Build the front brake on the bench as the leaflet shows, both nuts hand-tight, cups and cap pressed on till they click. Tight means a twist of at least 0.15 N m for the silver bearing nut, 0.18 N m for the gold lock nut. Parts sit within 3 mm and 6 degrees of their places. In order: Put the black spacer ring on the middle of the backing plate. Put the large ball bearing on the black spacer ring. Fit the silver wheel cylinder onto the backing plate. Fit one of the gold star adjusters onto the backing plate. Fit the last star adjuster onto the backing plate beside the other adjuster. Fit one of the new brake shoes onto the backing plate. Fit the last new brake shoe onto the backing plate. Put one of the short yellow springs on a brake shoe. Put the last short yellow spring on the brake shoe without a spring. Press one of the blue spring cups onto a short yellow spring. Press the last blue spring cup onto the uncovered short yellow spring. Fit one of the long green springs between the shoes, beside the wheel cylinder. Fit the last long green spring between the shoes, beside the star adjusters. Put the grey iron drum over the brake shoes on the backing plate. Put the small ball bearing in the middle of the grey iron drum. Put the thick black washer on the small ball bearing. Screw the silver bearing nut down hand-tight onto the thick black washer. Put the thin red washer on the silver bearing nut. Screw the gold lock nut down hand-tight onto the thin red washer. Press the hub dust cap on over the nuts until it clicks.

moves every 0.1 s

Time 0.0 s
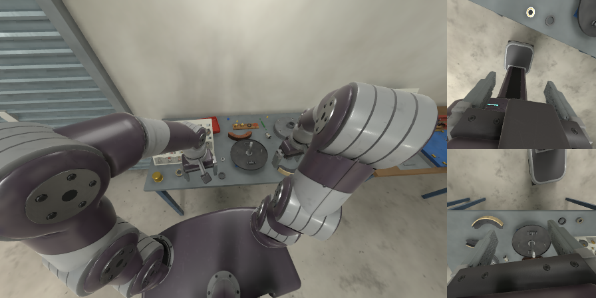C554 R565634326500600500403500476094e543530278 L479631311500600500597501524094e455530262

R499499499 L499499499
R492507502499495500500 L488502496
R481520506497487501500 L471506490
R472532509494481499500 L457509485
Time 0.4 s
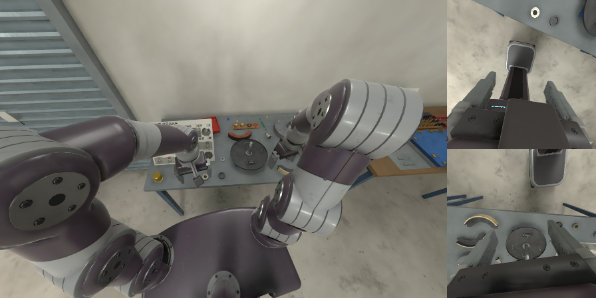C554 R562638327499600497405498468094e543531282 L473632309500600500597500524094e452530260

R468538510493477495491 L448511483
R466540512493475493500 L444512482
R465540512493475494493 L444512481
R466540512494475495500 L444513480
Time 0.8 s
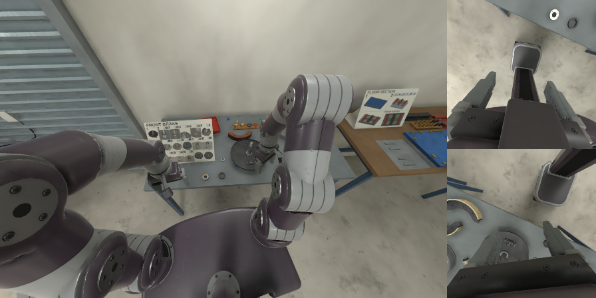C554 R549654332510599487422500438078e540539301 L452637302501600500597499524094e447529254

R467540513495474495493 L445513480
R467541514495474494500 L444512480
R467540513496475493494 L445511481500500502500e489503503
R467540514497475493500 L445512481e486504506
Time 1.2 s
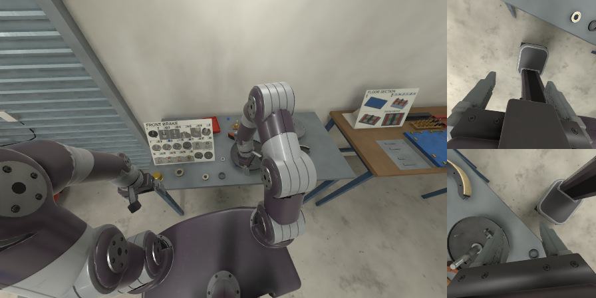C554 R534673338526595485453499412065e527552318 L426642294502600500597498523094e443529254

R466540514498475492497 L444512480
R466540515498475492500 L444511480
R467539515499475492500 L445511480
R467539516500474492500 L449511481
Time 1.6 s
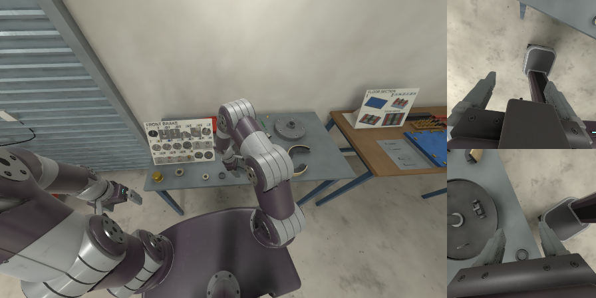C554 R520690344542591494488499401062e510570325 L404647286502600501597498523094e433531258

R466539516501474492500 L455510483
R466540516502474492500 L469506488
R466540517502475492500 L486502493
R469536516503477493500
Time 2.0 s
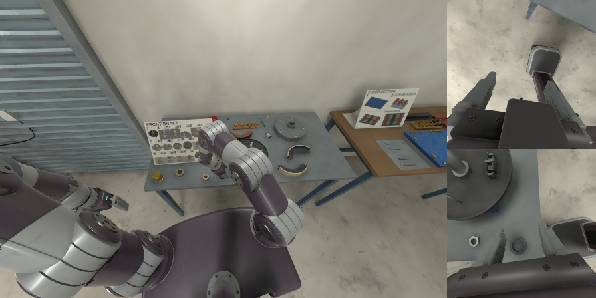C554 R507706351552585511523499403062e494590325 L394650283501600500597499523094e425534260

R473531514503479495500
R481522510503485497500
R491510504502492499500
hold
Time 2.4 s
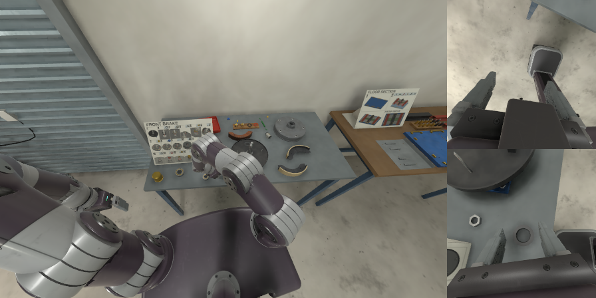C554 R500714355553582523540499408062e487602323 L393650282500600500597500523094e425534260

R500499500
hold
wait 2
R502499500 L502498499
hold
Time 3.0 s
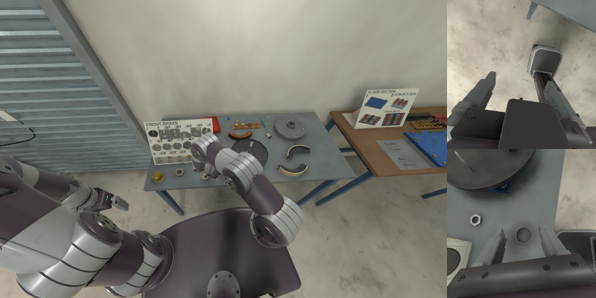C554 R500714355552582523540500408062e487602322 L394650282500600500597500523094e425534260

hold
R501499499
hold
R501502499
R502516500
